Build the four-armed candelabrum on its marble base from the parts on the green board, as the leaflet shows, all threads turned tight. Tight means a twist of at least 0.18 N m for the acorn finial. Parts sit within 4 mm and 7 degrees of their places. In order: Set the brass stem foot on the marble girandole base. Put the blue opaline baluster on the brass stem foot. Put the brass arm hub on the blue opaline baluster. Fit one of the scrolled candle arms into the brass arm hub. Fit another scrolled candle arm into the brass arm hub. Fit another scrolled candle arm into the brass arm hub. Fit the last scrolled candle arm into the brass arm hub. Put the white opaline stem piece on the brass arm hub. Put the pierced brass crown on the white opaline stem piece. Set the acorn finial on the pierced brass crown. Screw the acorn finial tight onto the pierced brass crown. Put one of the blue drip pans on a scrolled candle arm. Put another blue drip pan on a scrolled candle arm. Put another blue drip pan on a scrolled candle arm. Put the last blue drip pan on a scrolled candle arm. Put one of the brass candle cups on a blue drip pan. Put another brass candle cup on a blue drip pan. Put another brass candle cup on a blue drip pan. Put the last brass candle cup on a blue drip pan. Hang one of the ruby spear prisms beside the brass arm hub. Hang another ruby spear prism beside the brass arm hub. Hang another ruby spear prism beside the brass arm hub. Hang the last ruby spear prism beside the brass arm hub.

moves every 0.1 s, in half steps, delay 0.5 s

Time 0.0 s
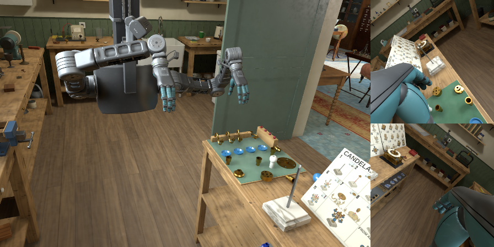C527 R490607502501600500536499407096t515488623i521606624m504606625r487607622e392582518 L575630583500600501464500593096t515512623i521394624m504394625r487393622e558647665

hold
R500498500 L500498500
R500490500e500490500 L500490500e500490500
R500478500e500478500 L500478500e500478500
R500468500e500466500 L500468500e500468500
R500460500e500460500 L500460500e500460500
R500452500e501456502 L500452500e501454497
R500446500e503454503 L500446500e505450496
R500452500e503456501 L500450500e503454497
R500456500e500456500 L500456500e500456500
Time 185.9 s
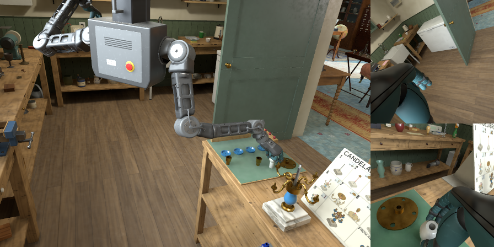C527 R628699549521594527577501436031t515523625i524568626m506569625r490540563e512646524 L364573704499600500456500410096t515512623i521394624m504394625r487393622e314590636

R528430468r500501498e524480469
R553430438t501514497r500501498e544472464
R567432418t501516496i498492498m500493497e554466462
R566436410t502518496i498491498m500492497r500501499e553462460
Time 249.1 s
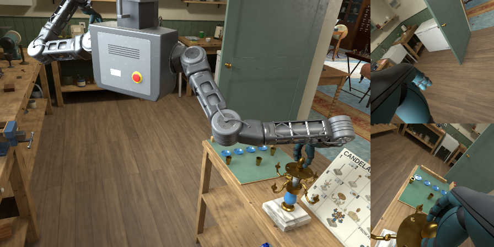C527 R620645465500600501478499598030t516525624i524569626m507569625r490540565e543607454 L375573667499600500457500410096t515512623i521394624m504394625r487393622e326590598

R500500500500512500500t500504500i500493500m500494500
R499500498500526500500t500506499i500499499m500500499
R499502498500544500500t501510497i499494498m499495498
R500502500500570500500t502518494i499489496m499489495r500500497
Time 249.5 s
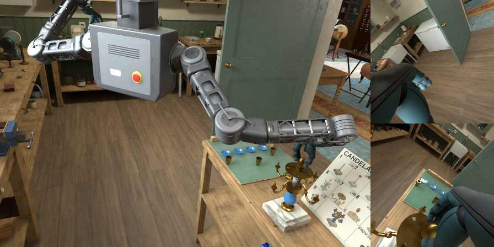C527 R620645465500600500472500596030t516525624i523569626m507569625r490540566e545606454 L375573667499600500457500410096t515512623i521394624m504394625r487393622e326590598

R500500500500592500500t503525491i498485495m499485494
R500500500500602500500r500500497
R500500500499606498500r500500497e423566528
R500500500499606498500
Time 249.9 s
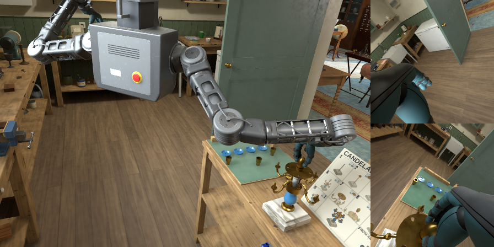C527 R620645465499600500481500598023t515528625i524565626m507567626r490540566e543607454 L375573667499600500457500410096t515512623i521394624m504394625r487393622e326590598

R500500500502606499500r500500497e435554536
R500500500500606500500
R500500500500606500500r500501497e461540537
R500500500500606500500
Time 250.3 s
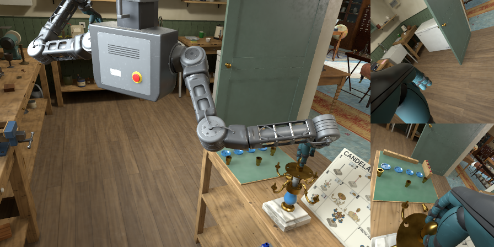C527 R620645465499600500539500592019t514531624i524564625m506566625r490540563e529616455 L375573667499600500457500410096t515512623i521394624m504394625r487393622e326590598

R500500500500606500500
R499500498500606500500t504524491r500501499
R499500498500606500500
R499500498498606501500
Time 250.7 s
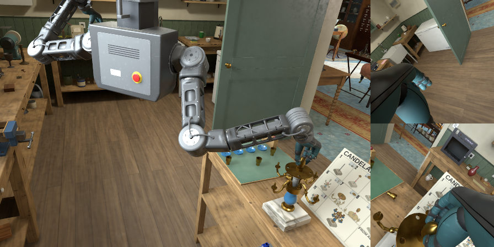C527 R620645465499600500592501539019t515530624i524564625m506565625r490540559e516627461 L375573667499600500457500410096t515512623i521394624m504394625r487393622e326590598

R501500497498602501500r500501499
R499500498498588501500
R499500498498566501500
R499500496498538501500
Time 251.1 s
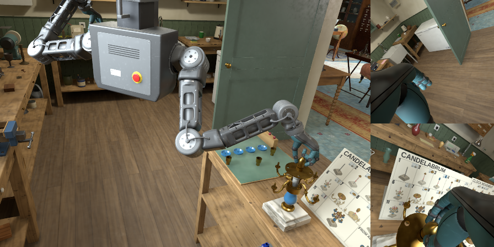C527 R620645466499600501594501465019t515531624i524564625m506565625r490542557e515634469 L375573667499600500457500410096t515512623i521394624m504394625r487393622e326590598

hold
hold
R499500498500500500500
hold
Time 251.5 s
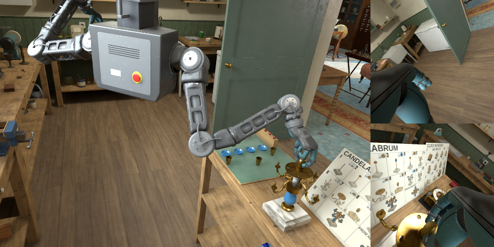C527 R620645466500600501549501413019t516530624i525564625m506565625r490543556e527639478 L375573667499600500457500410096t515512623i521394624m504394625r487393622e326590598

hold
hold
R499500498500494500500t501521493i497488496m500490496
R499500496501486502500t500509498i499495499m500496499
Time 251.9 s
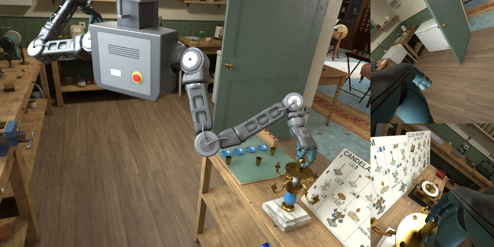C527 R620645466500600500533500406019t516530624i525564625m506565625r490543556e532640480 L375573667499600500457500410096t515512623i521394624m504394625r487393622e326590598

R499500496501472502500t500499500i500501500m500501500
R499500498500454500500t500497500i500503500m500503500
R497500499500428500500t499496500i500505500m500505500
R497500499500406500500i500503500e431482460
R499500498499394498500m500501500
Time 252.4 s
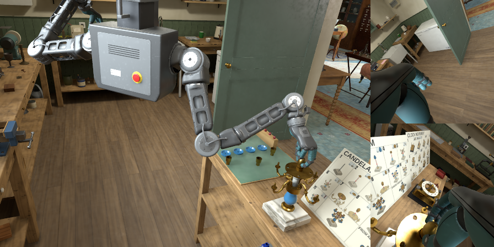C527 R620645466501600501533501406019t516530624i524564625m506565625r490543556e531640480 L375573667499600500457500410096t515512623i521394624m504394625r487393622e326590598

R500498500501392497500r500498504
R500498500501392497500r500499505
R500498500501392497500r500499505
R499498498501392497500i499501500r500499506
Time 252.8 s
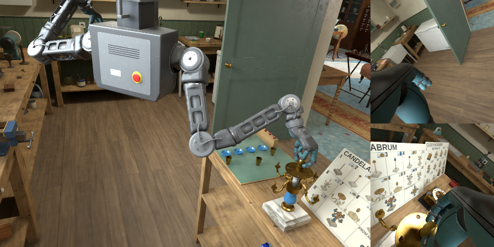C527 R620645465499600501560501420026t516526625i524567625m506568625r490543556e525639477 L375573667499600500457500410096t515512623i521394624m504394625r487393622e326590598

R501496497501392497500
R504496499503392497500e544460465
R502496499504392499500m500501500
R502498499502394499500
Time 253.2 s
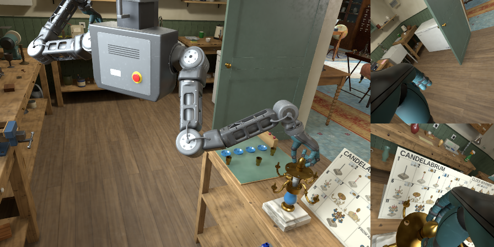C527 R620646465498600500598502482029t516525625i524569625m506569625r490541559e514633468 L375573667499600500457500410096t515512623i521394624m504394625r487393622e326590598

R501498497500394500500r500500501
R502498499500394500500
R503498501502398499500
R502500499502414499500
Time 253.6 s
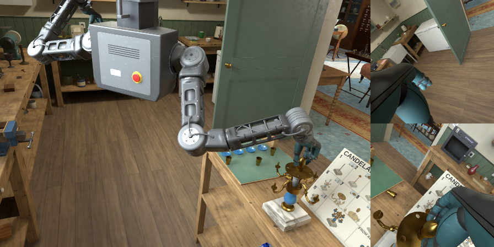C527 R619645465499600500583501556030t516525625i523570626m506569625r490540565e518624459 L375573666499600500457500410096t515512623i521394624m504394625r487393622e326590598

R502500499500434500500
R500500500498464501500
hold
R497502499500498500500
